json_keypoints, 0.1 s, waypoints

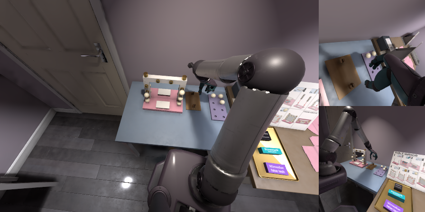R 565 82 146, -17 -6 -98, 75 -66 -9, 44, tips 15 17 124, 24 76 126, 6 76 126, -10 40 66, -21 39 60. Base. Camera 6 179 745, 49 19 -85, 36 -93 0
{"arm": {"points": [585.5, 89.0, 264.0, 540.8, 102.7, 149.0, 588.7, 60.6, 143.2], "thumb": [14.9, 17.2, 124.3], "index": [23.5, 76.3, 125.5], "middle": [6.1, 76.2, 125.6], "ring": [-9.8, 40.0, 65.8], "little": [-21.5, 38.6, 59.6]}, "base": [0.0, 0.0, 0.000]}

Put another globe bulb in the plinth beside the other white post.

{"arm": {"points": [634.0, 79.2, 245.8, 581.7, 67.5, 133.7, 635.8, 33.6, 130.3], "thumb": [15.5, 17.4, 124.7], "index": [23.5, 76.4, 125.5], "middle": [6.0, 76.4, 125.7], "ring": [-9.8, 40.2, 65.8], "little": [-21.5, 39.5, 58.7]}, "base": [0.0, 0.4, 0.000]}
